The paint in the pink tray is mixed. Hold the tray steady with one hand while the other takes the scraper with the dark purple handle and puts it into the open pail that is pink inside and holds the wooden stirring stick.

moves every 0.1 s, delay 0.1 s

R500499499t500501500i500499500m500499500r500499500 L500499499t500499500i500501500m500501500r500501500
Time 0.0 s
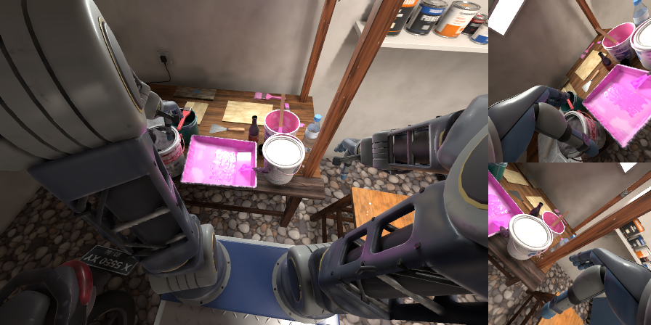C554 R572620339500600500513500599080t513490603i518589604m503590605r489590602e544518260 L444612368500600500488500401080t513510603i518411604m503411605r489410602e467519282

R499503502499501497500t500512501i500488501m500488500r500488500 L501502499499499501500t500489501i500512501m500512500r500512500
R498509507496502493500t500511501i500486501 L502506499499498502500i500514501
R498513511495502491500t500514500i500487500m500488500r500489500 L503510499498498503500t500486501i500513500m500512500r500512500
R499513512496501490500t500512500i500489500m500488500r500489500 L504511499498498503500t500488500i500511500m500512500r500512500
R499513511496501490500t500505500i500498500m500498500r500493500 L504511500498498503500t500498500i500501500m500501500r500507500
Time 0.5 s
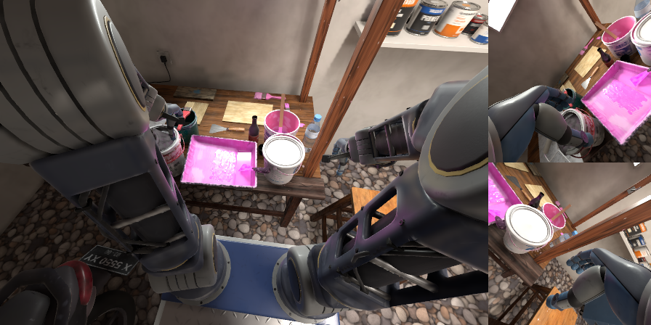C554 R572625342510599494515504599059t513504604i518574605m503576605r490577602e543518266 L445615368497600497490497401059t513497605i518426605m503424605r489423602e467519283

R499514510496501490500t501518499i500490500m500494500r500493500 L503511500499498504500t500489500i500506500m500503500r500507500
R500518512497499491500t500505500i500498500m500499500e503505530 L504513500499498504500t500496500i500504500m500505500r500504500
R500521515498497492500t501517498i500490499m500494499e509507534 L505514500499498504500m500505500
R501526517498496492500t500495500i500501500m500497500e511510540 L505514501499498504500t500499500m500505500
R501532516498493495500i500502500 L505518501498497504500t500489498i500507499m500502499
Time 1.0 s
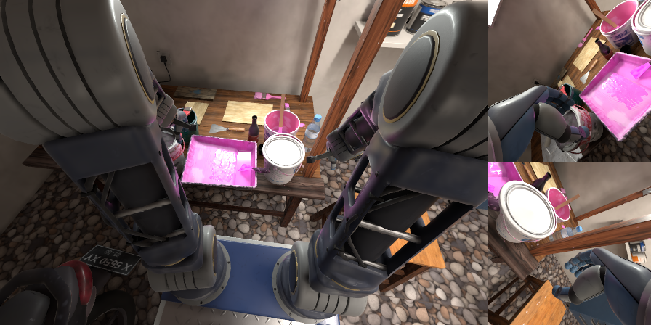C554 R573635350527595488515508599034t513520604i518564605m503569605r490568602e542520282 L447622368490599495494494400044t513489605i518433605m503431605r490432602e467520287

R502541514498491499500 L505523500498497505500t500500499i500501500m500501500
R504548511499489503500 L505526499497497505500t500501500i500499500m500501500
R505550506500487507500 L505527499497497505500
R504547501503486509500 L505527498497498504500
R502542498507486509500 L503527498497498503500t500501500
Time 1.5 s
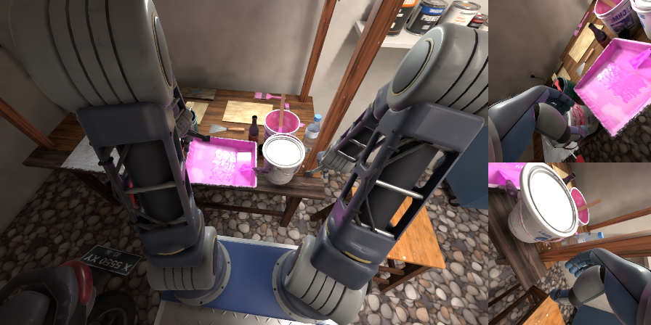C554 R574659356526596491495510599043t513511604i518567605m503568605r490568602e561532305 L450636369481598488501488401041t513487604i518434605m503433605r490433602e468522298

R499536496509486508500 L503526499497498502500
R495532495511486507500e561544498 L504526500498499501500e485511525
R491527494512487507500 L503526500499500499500
R488523493513488506500 L503527500499500498500
R485520494514489505500 L504527501499500498500
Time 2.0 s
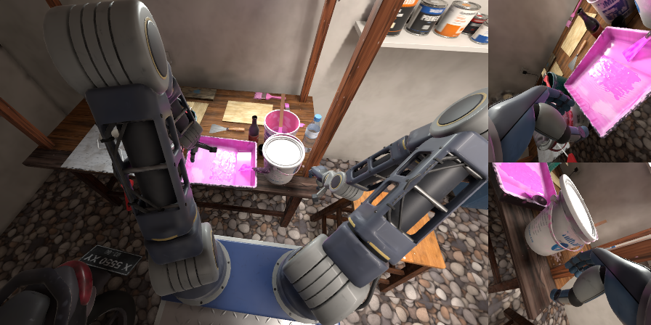C554 R571678355511598515470489595043t513511604i518567605m503568605r490568602e595555308 L452651369480597484503484401042t512488604i518434605m503433605r490433602e462528312

R483517494514489505500 L503526501500500497500
R481514493515490504500 L502526501501501496500
R478513493516491504500 L502526500501501496500
R475511494516492504500 L502524499502501496500
R474509495516492503500 L501523498503501496500
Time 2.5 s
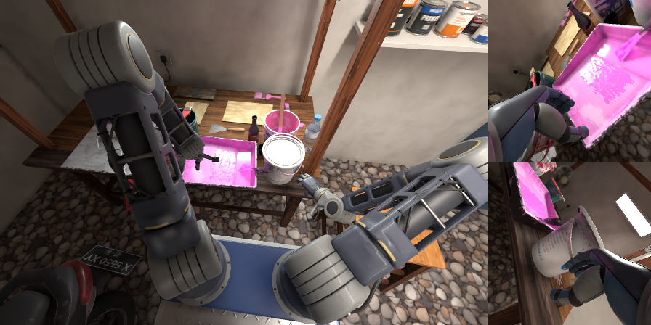C554 R560686353498590543455461580043t513511604i518567605m503568605r490568602e612580305 L454666369486598484501484401042t512488604i518434605m503433605r490433602e449539324

R471507496516493503500 L501522496504501496500
R469506497517494503500 L501520495504501497500
R467504497517495503500e504552502 L501517493504501498500
R465501498517496502500e498551504 L501515491505501498500
R463496501518498502500e493550507 L502513490505500499500
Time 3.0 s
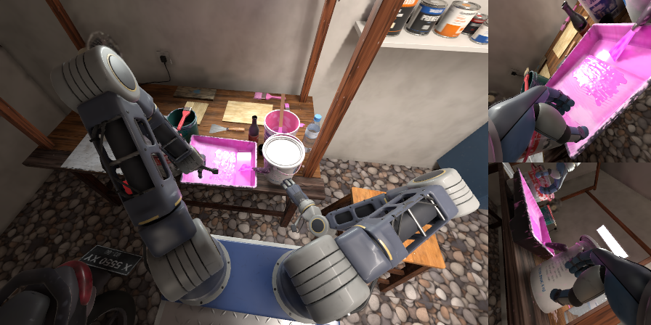C554 R543689352487572568450436558043t513511604i518567605m503568605r490568602e617607306 L455678367491599491498491400042t512488604i518434605m503434605r490433602e435551331

R462492504518499502500 L502511489505500499500
R463488508516502501500e482539518 L503508490505500499500
R466483511514504501500e479531521 L503505491504500499500e486514502
R472481512511505500500 L501503494
R478480511508505500500 L500501496
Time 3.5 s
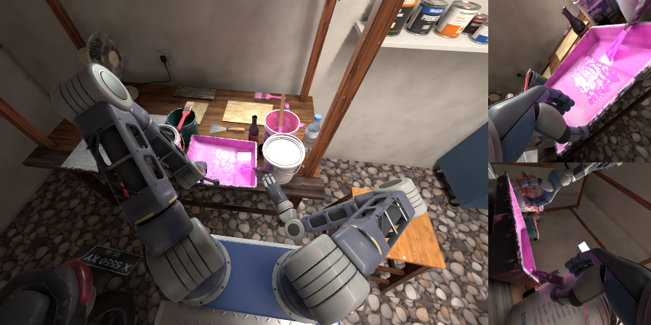C554 R523682357488548587452420538043t513511604i518567605m503568605r490568602e610630313 L456682363493600500498500400042t512488604i518434605m503434605r490433602e427560333

R486486507505504500500
R495494502 L500499499
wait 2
R500499499
hold
L500499499
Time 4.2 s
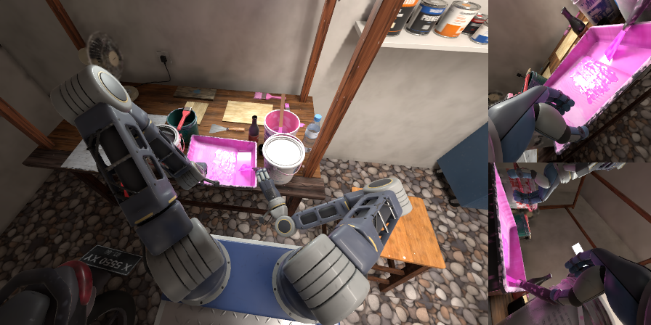C554 R519677360492543590454418535043t513511604i518567605m503568605r490568602e606635316 L456683363493600500498500400042t512488604i518434605m503434605r490433602e426561333

R500498499 L500498498
hold
hold
R499505505 L499510499t500498500i500502500m500502500r500502500
R499510512 L499521500t500495500i500505500m500505500r500505500
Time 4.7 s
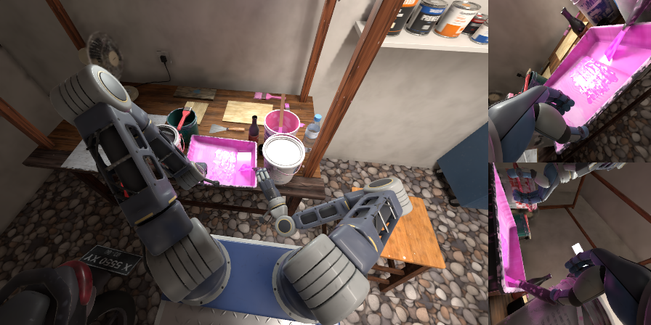C554 R519677360492543590454418535043t513511604i518567605m503568605r490568602e606635316 L456683362493600500498500400042t512488604i518434605m503434605r490433602e426561333

R499512515 L499524500m500505500r500505500
R499512516500500499500 L499520499t500495500i500505500m500505500r500505500
R499511516 L499516499501500500500t500496500i500505500m500505500r500505500
R499510514 L500512499t500496500i500505500m500505500r500505500
R499509512499501500500 L500506499t500496500i500505500m500505500r500505500
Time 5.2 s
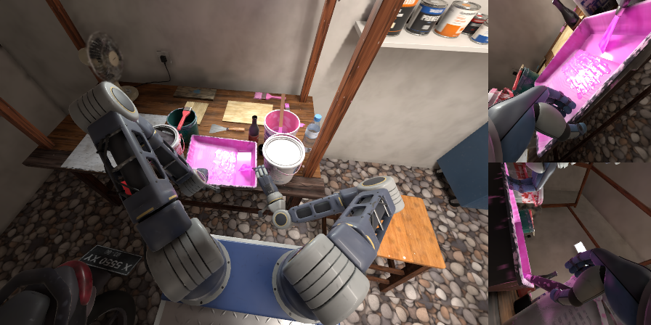C554 R518684369492543590453419535043t513511604i518567605m503568605r490568602e603637319 L456694362493600500498500400028t513482604i518441605m504441605r490440602e423573339

R500507511 Lt500496500i500505500m500505500r500505500
R500506510500500500500 Lt500496500i500505500m500505500r500505500
R499505509 Lt500496500i500505500m500505500r500505500
R499503506 Lt500496500i500505500m500505500r500506500
R500502504 Lt500496500i500505500m500505500r500506500
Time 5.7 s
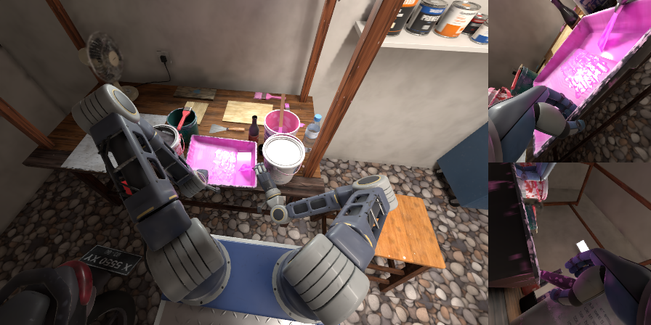C554 R518688375493544590453419536043t513511604i518567605m503568605r490568602e600638321 L456695362493600500498500400015t513476604i518449605m504449605r490448602e422575340

R500501502 Lt500495500i500505500m500505500r500506500
Lt500495500i500505500m500505500r500506500
Lt500495500m500501500r500506500
Lt500496499i500503499m500502499r500502499
Rt500505500i500495500m500495500r500495500 Lt501489496i500506497m500503498r500503499
Lt502483493i499509496m500505497r501504498
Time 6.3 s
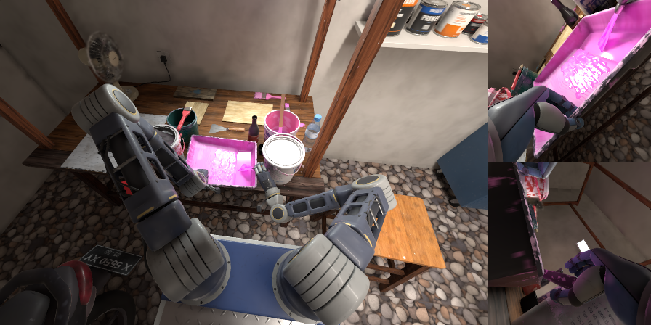C554 R518689376493544590453419536043t513511604i518567605m503568605r490568602e599639322 L456695363493600500498500400007t513473605i518454606m504453606r489455603e422575340

Rt500505500i500495500m500495500r500495500 Lt502483493i499509496
Rt500504500i500495500m500495500r500495500 Lt501484494i499509496
Rt500504500i500495500m500495500r500494500
Ri500495500m500495500r500494500
Rt499503500i500495500m500495500r500494500
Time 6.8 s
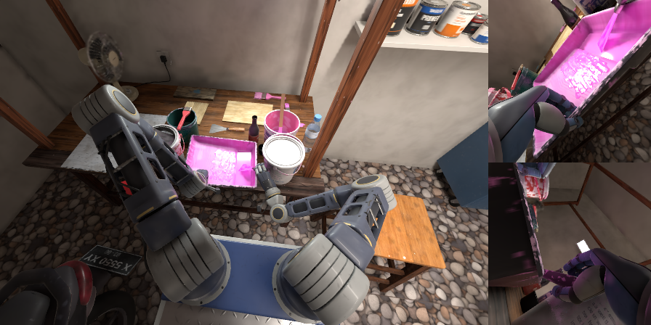C554 R518689376493544590453419536029t513518604i518560605m503560605r490560602e600639322 L456696362493600501498501400004t513471604i518455605m503454605r490455603e422575340

Rt499504500i500495500m500495500r500494500
Ri500495500m500495500r500494500
Rt500504500i500495500m500494500r500494500
Rt500504500i500495500m500494500r500494500
Rt500504500i500495500m500494500r500494500
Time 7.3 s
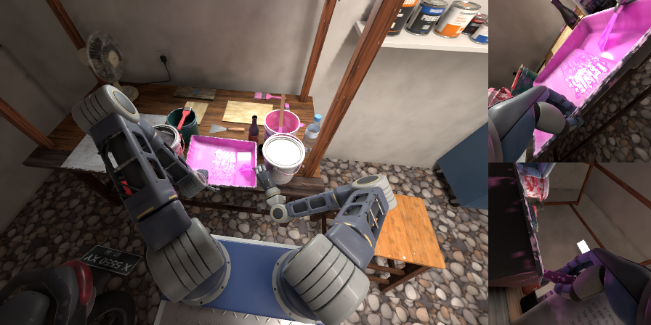C554 R518689376493544590453419536017t512522604i518552605m503552606r490551603e599639322 L456696362493600501498501400004t513471604i518455605m503454605r490455603e422575340

Rt500499500i500494500m500500499r500494499
Rt501507498i500496498m500497498r500498499
Rt502522493i499490496m500494497r500497499
Rt504534485i499484492m500490496r501496498
Rt504536482i499481491m501489495
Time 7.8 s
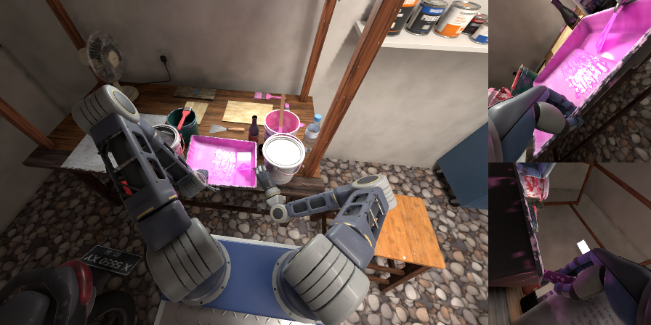C554 R518689376493544590453419536012t513524604i518548605m503549605r489546602e600639322 L456696362493600501498501400004t513471604i518455605m503454605r490455603e422575340

Ri498480490m501488494r501495498
hold
Rt502534483
Ri498479490
hold
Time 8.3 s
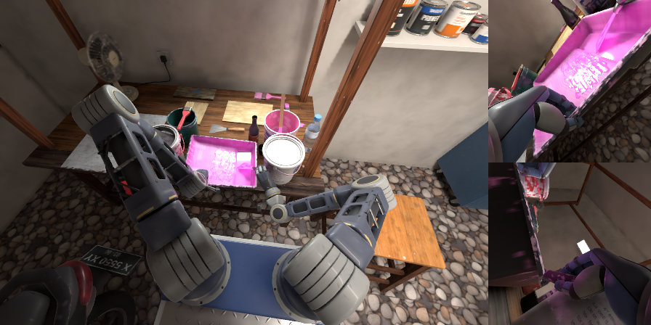C554 R518689376493544590453419536010t514526604i518549605m503549605r490545602e599639322 L456695362493600501498501400004t513471604i518455605m503454605r490455603e422575340

R499496496504503499500 Lm500504499r500505498
R496491492508506497500
R487481489510508496500e484509511
R480471491510509496500e477506518
R475464499506508496500e479500519
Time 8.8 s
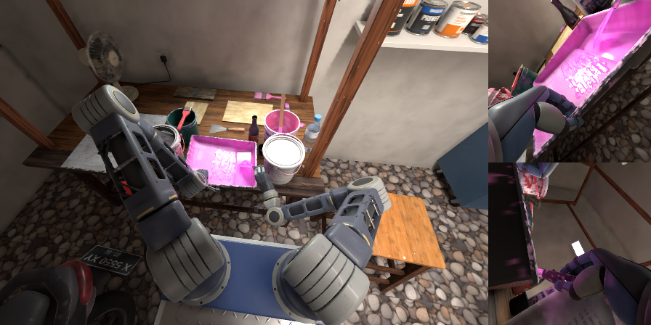C554 R516684373502535594453418531010t514526604i518549606m503549605r490545602e596642323 L456695362493600501498501400004t513471604i518455605m503454605r489455603e422575340

R474459510501505496500e484491518
R483457522495503496500
R495457531491502497500t501534483m501488494
R506458534488502496500
R514460534486502496500e515449501
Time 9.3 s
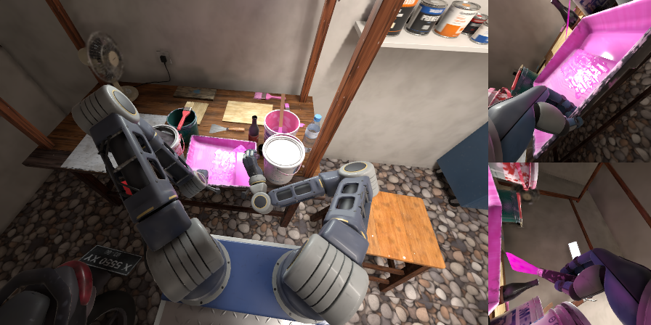C554 R507663382513537592450422538010t514526604i518549606m503549605r490545602e590633332 L456696362493600501498501400004t513471604i518455605m503454605r489455603e422575340

R519462534485503496500e517447496 Li499508497m501504498r502506497
R521463534485504495500e512445495 Le501499500
R521463535486505495500e507445495
R521463535486506496500 Lr501504498
R521464535486508496500t500533483m502487493
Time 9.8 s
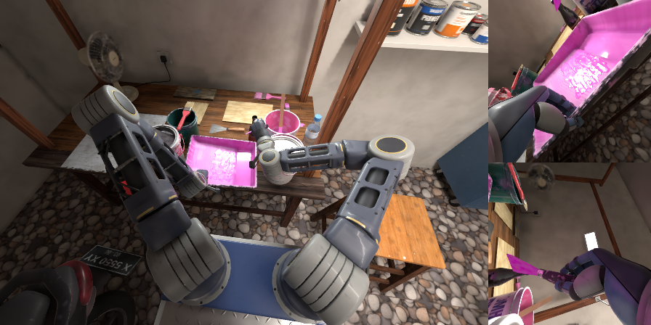C554 R517643401523559578447441561010t514526604i518549605m502548605r490545602e596603331 L456696362493600501498501400004t513471604i517455605m504454605r490455602e422576339

R520466535486509496500e487453499
R518471533486511496500e483463502
R518478529486511496500
R518485526487511496500
R518491525488511495500e477484509
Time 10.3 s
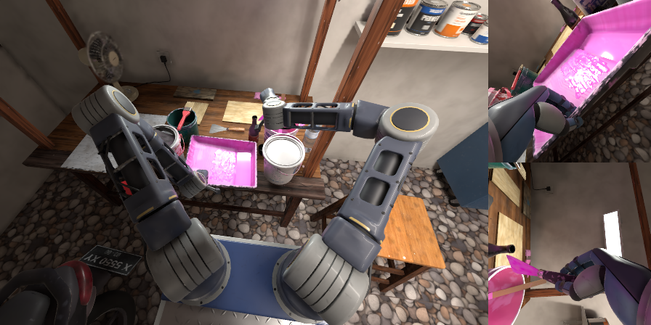C554 R528628420540574554456464582010t513526604i518548605m502548605r490545602e589579331 L456696362493600501498501400004t513471604i517455605m504454605r490455602e422576340

R516495522489510495500e478493511
R514499518489509495500e480498511
R511501514491508496500e482502511
R509501511493506497500
R506501506496503498500
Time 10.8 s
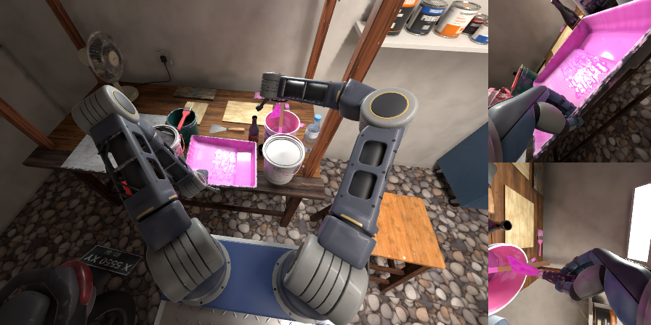C554 R538627429554579529470486594010t513526604i518548605m502548605r490545602e579575334 L457696361493600501498501400004t513471604i517455605m504454605r490455602e423576338

hold
hold
hold
R505514500499499502500
R509531501498498503500
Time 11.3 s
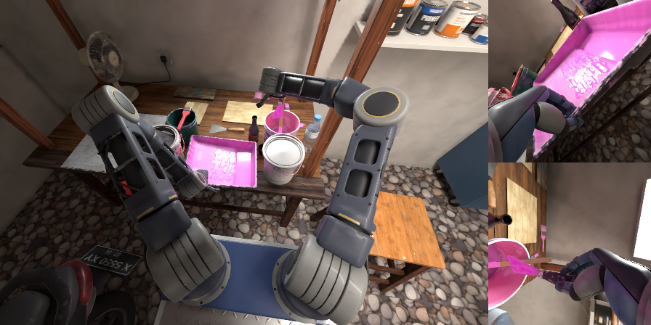C554 R540628430556579524472490596010t513526604i518548605m502548605r490545602e577576336 L457696361493600501498501400004t513471604i517455605m504454605r490455602e423576338

R502543503498497503500e506527507
R492547505498497503500e498532512
R491548505e494533513
R495546505e493531511 L500499499
R499542504e495529508
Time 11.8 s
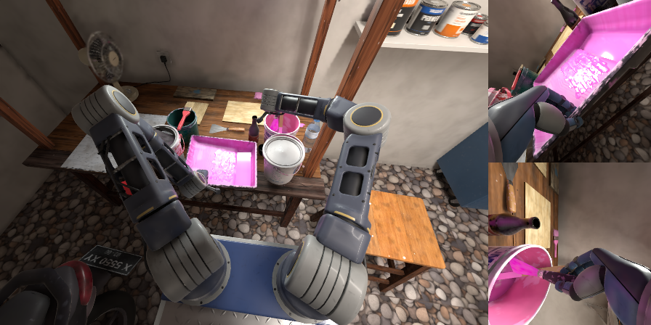C554 R539653433552582523469492595010t513526604i518548605m502548605r490545602e578590340 L457696361493600501498501400004t513471604i517455605m504454605r490455602e423576338

R501536503t499533483i498479489m502486492r500497499e496525506
R503529502e497519504
R502524502e497517503
R502518501m504485492r501496499e497514503
R502513500e498510502
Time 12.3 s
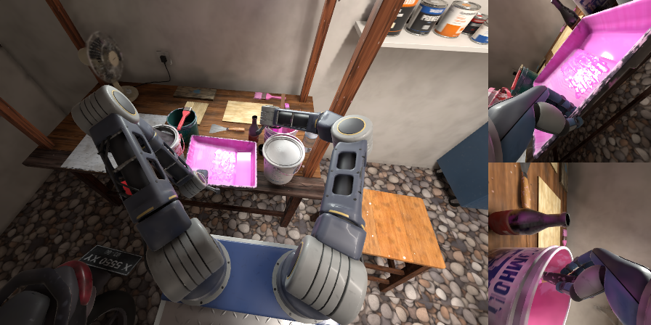C554 R539671435552582523469492595010t511525604i517548605m500548605r489545602e575602343 L457696361493600501498501400004t513471604i517455605m504454605r490455602e423576338

R501506499e499505501
R500501499i499481491m500487494r501495498e499503501
hold
Rt504534483m499488494r501494497
Rm500487493
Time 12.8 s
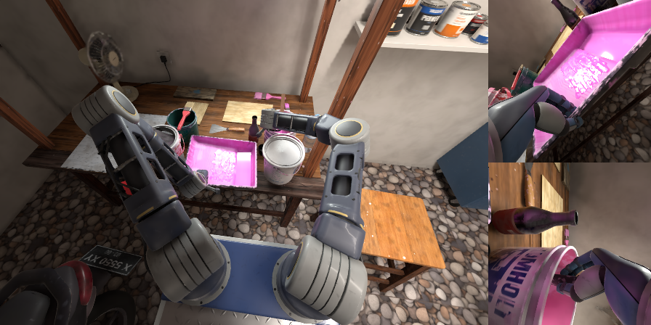C554 R540674435552582524469492595010t509525604i517547605m503549605r489546603e575605343 L457696361493600501498501400004t513471604i517455605m504454605r490455602e423576338

hold
Rt502519494i500490496m501493497r501497499
Rt499500500i501500500m501500500r500500501
Rt500498500i500502500m501502500r500503500
Rt500497499i500504500m500504500r500504500
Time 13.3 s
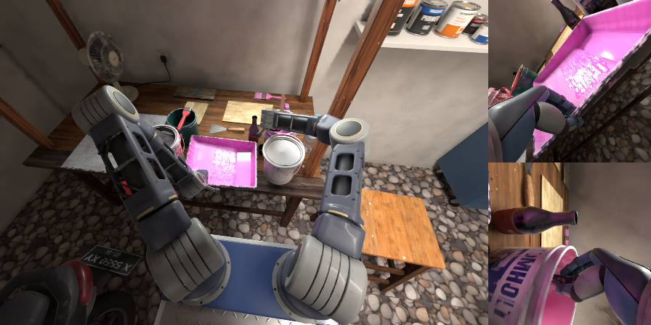C554 R540674435552582524469492595012t510524604i518547605m502549605r489546603e575605343 L457696361493600501498501400004t513471604i517455605m504454605r490455602e423576338

Rt501492500i500512500m500509500r500516499
Rt502490500i500514500m501513500r501513499
Rt502495500i500511500m501509500r501508499
Rt502500500i500505500r500505499
Rr500503500
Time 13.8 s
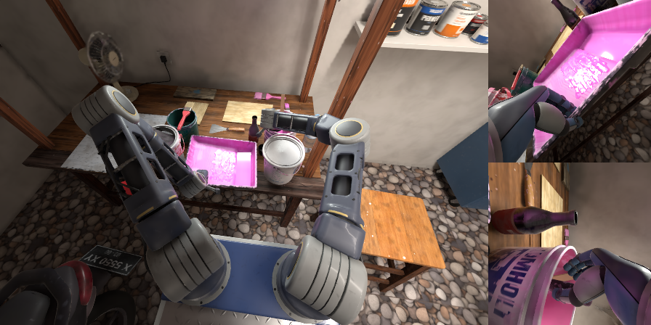C554 R540674435552582524469492595035t511514604i518562605m503562605r490560602e575605343 L457696361493600501498501400004t513471604i517455605m504454605r490455602e423576338

Rr500502500
hold
hold
R498495503t500497500i500503500m500503500r500503500 Lt500492498i500504499m500502500r500502499
R496491508 Lt500499500i500501500m500501500r500501500
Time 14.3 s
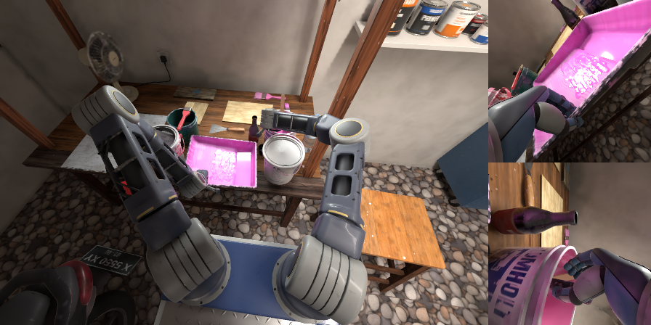C554 R540674436552582523469492595033t512516604i518562605m503562605r490563602e575605343 L457696361493600501498501400004t513471604i517455605m504454605r490455602e423576338

R495488511 Lt500502500i500498500m500498500r500498500
R495488513 Lt500504500i500496500m500496500r500496500
R493487515 Lt500510499i500488499m500486500r500488500
R492487517 L500497499t500523500i500480500m500477500r500479500
R490485520 L500488500t500517500i500480500m500481500r500483500
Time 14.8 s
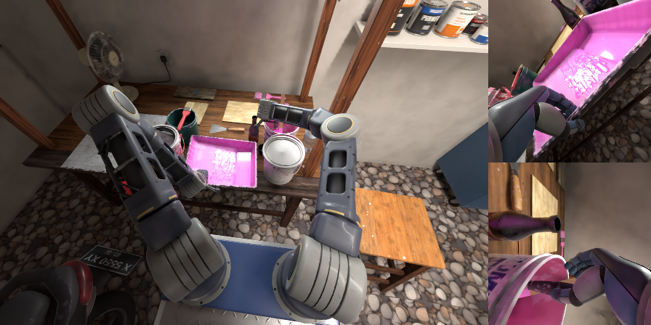C554 R536668443552582523469492595039t512513604i518565605m503565605r490566602e569603346 L457696361493600500498500400020t513478604i517447605m504445606r490447603e423576338

R490483521e476505508 L500478500500501500500t500510500
R492476517500500500500 L500470501500502499500r500493500
R495470512 L499465502500502498500e504462477
R497464507 L498465502500503498500e503463474
R497465501 L497468502499503498500e504467475
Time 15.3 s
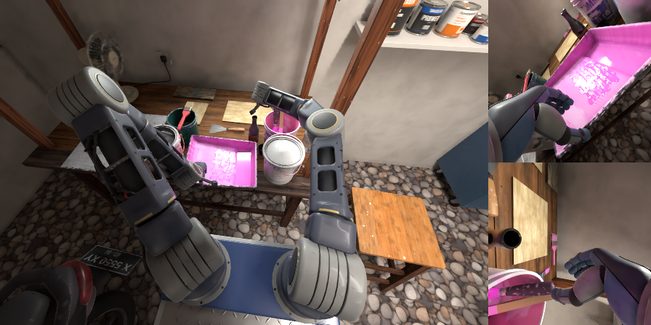C554 R532655453552582523469493595039t512513604i518565605m503565605r490566602e558601348 L456682362495600501495500400050t513492604i517430605m504430606r490430603e426562331

R497466493 L497472502499503498500e504472477
R497469486 L498477503500503498500e503479480
R497474480 L499486502e502489488
R498479478 Le501496496
R499488485
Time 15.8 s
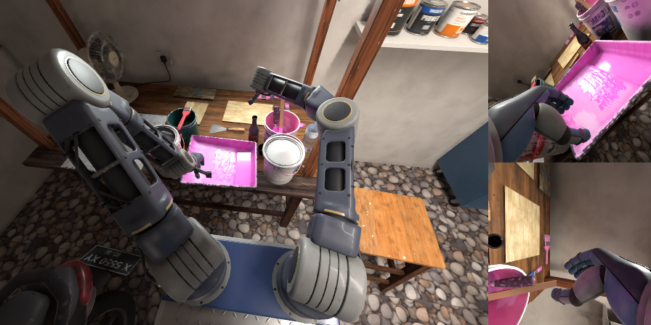C554 R529638449552582524469492595039t512513604i518565605m503565605r490566602e560590348 L454670365497600500491500400050t513492604i517430605m504430606r490429603e426548321

hold
hold
R500498499
hold
hold
hold
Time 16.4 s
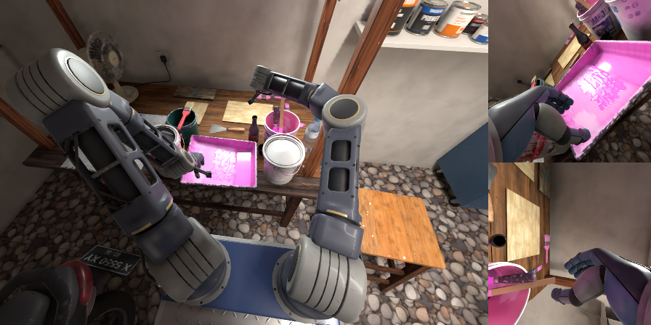C554 R530637445552582523469492595039t512513604i518565605m503565605r490566602e564587345 L456671363497600500491500400050t513492604i517430605m504430606r490429603e428548319

hold
hold
hold
hold
R500499499
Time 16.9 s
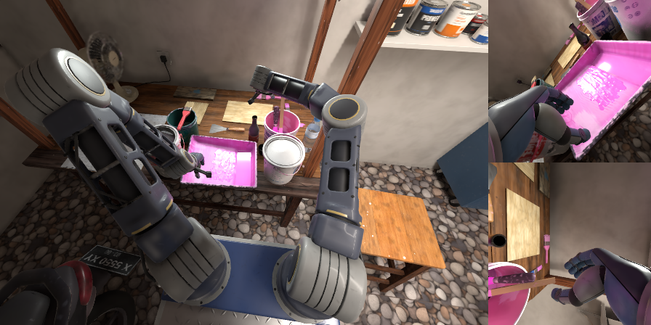C554 R530637445552582523469492595039t512513604i518565605m503565605r490566602e564587345 L456671363497600500491500400050t513492604i517430605m504430606r490429603e427548319

hold
hold
hold
hold
hold
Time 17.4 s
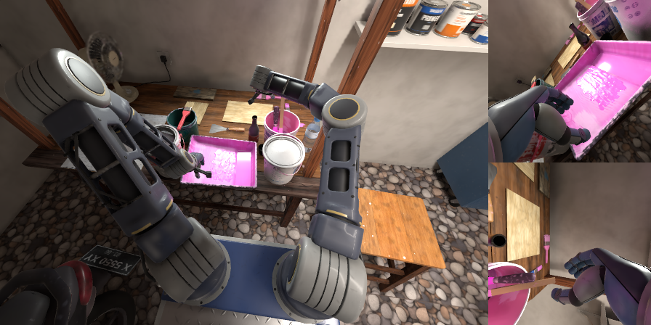C554 R530637445552582523469492595039t512513604i518565605m503565605r490566602e564587345 L456671363497600500491500400050t513492604i517430605m504430606r490429603e427548319

done
